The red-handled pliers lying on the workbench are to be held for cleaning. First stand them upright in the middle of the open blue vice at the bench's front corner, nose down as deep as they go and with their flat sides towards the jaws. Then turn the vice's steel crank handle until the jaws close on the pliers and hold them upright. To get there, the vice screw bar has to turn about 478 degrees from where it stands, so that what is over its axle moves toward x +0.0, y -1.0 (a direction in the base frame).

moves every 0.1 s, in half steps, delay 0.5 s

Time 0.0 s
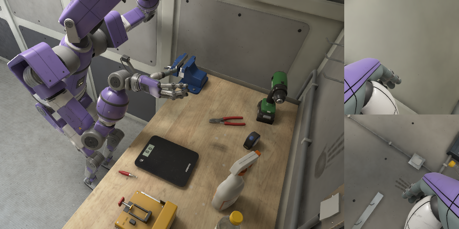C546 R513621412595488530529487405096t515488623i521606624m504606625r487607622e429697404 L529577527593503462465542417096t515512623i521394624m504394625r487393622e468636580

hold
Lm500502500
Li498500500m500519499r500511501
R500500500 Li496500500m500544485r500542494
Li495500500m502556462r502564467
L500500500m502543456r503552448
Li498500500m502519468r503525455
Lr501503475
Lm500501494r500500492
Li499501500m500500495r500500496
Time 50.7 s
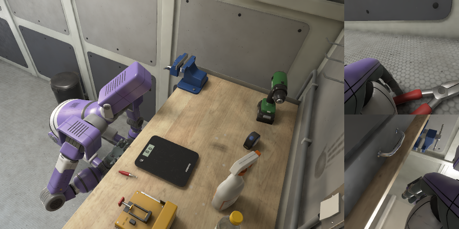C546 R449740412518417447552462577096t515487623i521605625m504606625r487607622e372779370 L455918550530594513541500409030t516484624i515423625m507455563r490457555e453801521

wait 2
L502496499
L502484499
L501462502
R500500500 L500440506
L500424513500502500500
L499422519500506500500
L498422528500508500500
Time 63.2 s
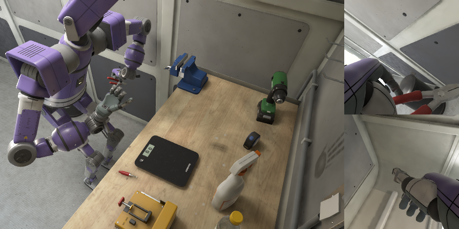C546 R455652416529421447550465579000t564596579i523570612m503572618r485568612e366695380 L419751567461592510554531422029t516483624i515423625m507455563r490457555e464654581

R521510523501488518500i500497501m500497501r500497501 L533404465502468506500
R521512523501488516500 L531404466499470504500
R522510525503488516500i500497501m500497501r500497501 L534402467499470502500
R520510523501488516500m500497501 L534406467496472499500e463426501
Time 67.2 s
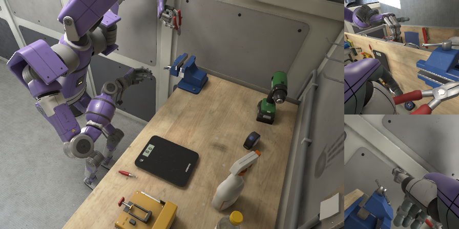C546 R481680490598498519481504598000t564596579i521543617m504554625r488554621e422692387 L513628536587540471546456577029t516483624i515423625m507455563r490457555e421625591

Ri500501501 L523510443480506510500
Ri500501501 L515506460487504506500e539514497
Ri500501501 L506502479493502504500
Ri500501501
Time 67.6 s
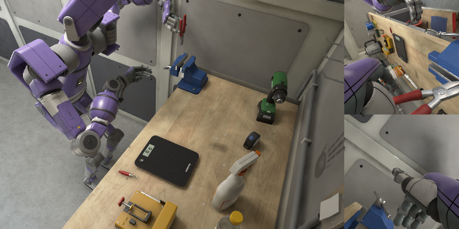C546 R480681495597504524476506597000t564596579i521545619m504554625r488554621e426689388 L519634529584539463547482587029t516483624i515423625m507455563r490457555e428629592

Ri500501501
Ri500501501
R501500504i500502501 L500502500499500498500
R507500517 L498508501496494493500
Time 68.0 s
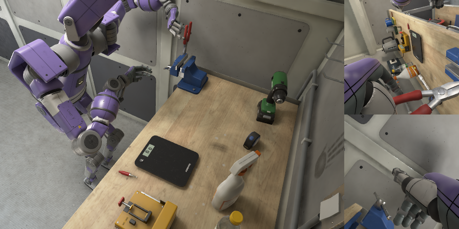C546 R481681494597504524476506597000t564596579i521546620m504554625r488554621e426690388 L524636518580539454551497586029t516483624i515423625m507455563r490457555e436632591

R516500531i500502501 L497512503492490488500
R525498547i500501501 L497516503
R530498558 L498520501e492520502
R534498563i500501501 L500524500500500500500e498520501
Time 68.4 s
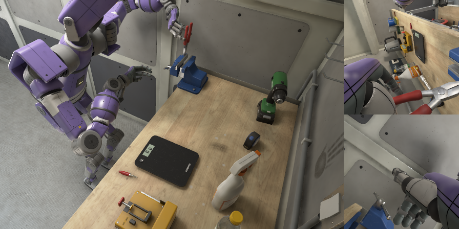C546 R481681494597504524476506597000t564596579i521548621m504554625r488554621e426690389 L524636517580540454551498586029t516483624i515423625m507455563r490457555e436632591

R533500561 L500528500e494518502
R532500559i500502501 L498536499
R535496561 L499540498
R539500555 L500546500e498516499
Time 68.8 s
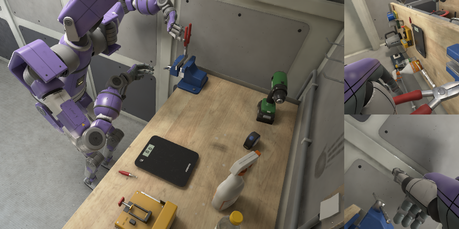C546 R485680502597504524476506597000t564596579i521550623m504554625r488554621e432690398 L524639518584533457546499589029t516483624i515423625m507455563r490457555e432635592

R545498547i500501501e519496528 L501546502e496526499
R547498525e526478525 L501542502e496526499
R547498505i500501501e523472506 L500538500e496522499
R537500491i500502501e515480493 L498534499e496520499
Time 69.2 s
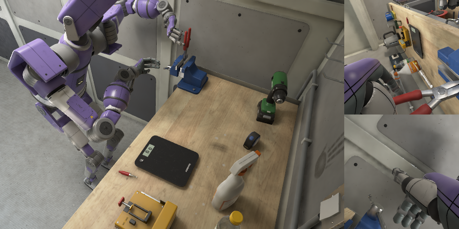C546 R492680515597504524476506597000t564596579i521551624m504554625r488554621e438689411 L523646518584533457546499589029t516483624i515423625m507455563r490457555e431638592

R528500488e508488491 L498526499e498516499
R514500492
L500506500
hold
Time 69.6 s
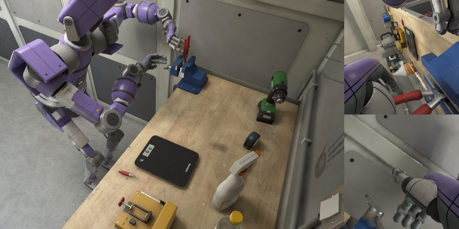C546 R502680523597504524476506597000t564596579i521553625m504554625r488554621e444686417 L524655518584533457546499589029t516483624i515423625m507455563r490457555e431643592

Lt504474494
R498500499
R493504485
R488508472 L500502500
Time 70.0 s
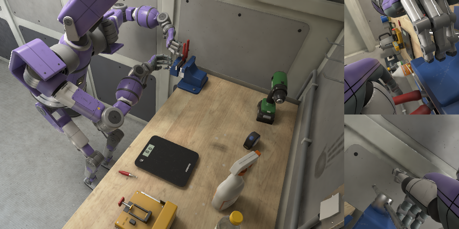C546 R507680521597504524476506597000t564596579i521554626m504554625r488554621e445684416 L524659518584533457546499589029t514483624i514423625m507455563r490457555e430645591

R483518465
R483528463
R486542467
R489560470i501497499 L502502499
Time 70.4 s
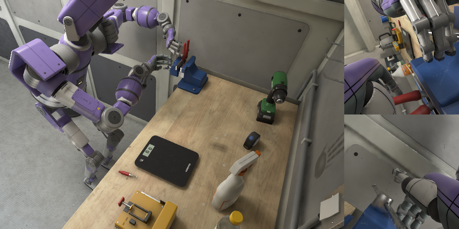C546 R506680520597504524476506597000t564596579i521554626m504554625r488554621e444684415 L524659518584533457546499589029t514483624i514423625m507455563r490457555e430645591

R495570483i501496499
R504572499
R512566517
R517554530
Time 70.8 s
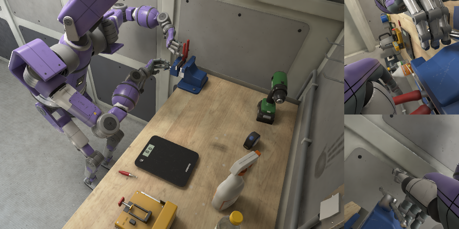C546 R502685513597503525475505597000t564596579i520560627m504554625r488554621e439688409 L523659518584533457546499589029t515483624i514423625m507455563r490457555e430645591

R523540541 L502504499500498500500
R525528549
R529514554m500502501
R533498553m501505502 L502502501
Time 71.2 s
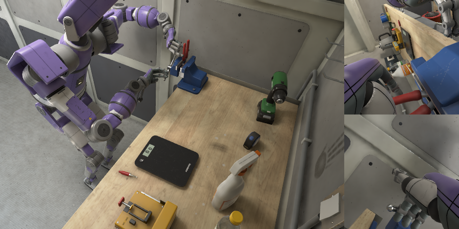C546 R503698513597504524476505597000t564596579i521553625m504554625r488554621e432696410 L524659518584533457546499589029t515483624i514423625m507455563r490457555e431645591

R533482548r499503502
R532468543m501506503r498505503 L504504501
R527454536m500501501r499505503 L504504499498500501500
R525442528m499499500r499505503
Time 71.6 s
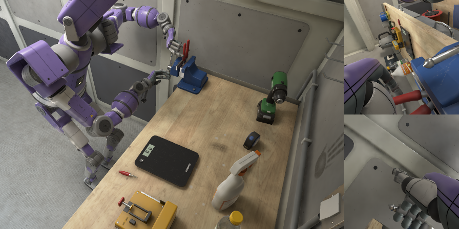C546 R507704523597504525475505597000t564596579i521556626m504550623r489550619e431698421 L524659517585532457545498589029t515483624i514423625m507455563r490457555e431645591

R516434518m499498499
R504432507r499505503
R494438493r498505503
R490450480m500499500r498505502
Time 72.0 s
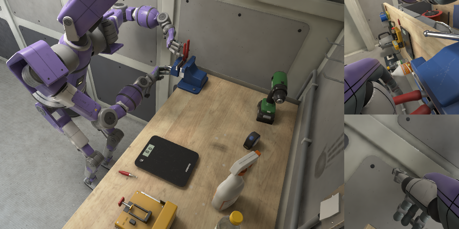C546 R511700530597504524476506597000t564596579i521556626m505557626r489544616e436695429 L524659517585532457545499589029t515483624i514423625m507455563r490457555e431645591

R486460469r499506502 L502502499
R482466460r500505501
R479478452
R478490448
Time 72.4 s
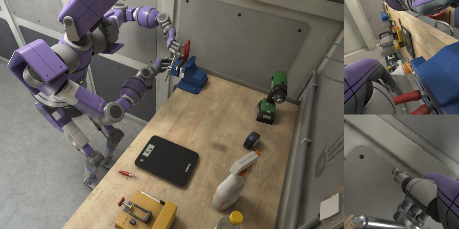C546 R513688531597504524476506597000t564596579i521556626m504555625r488552620e444687428 L524659517585532457545499589029t515483624i514423625m507455563r490457555e431645591

R476506447500500500500m500498498r501500500 L501502498
R475524445i499493498r500501500
R479542450m500498499
R485556457i500489498m500500501 L501502498500498500500
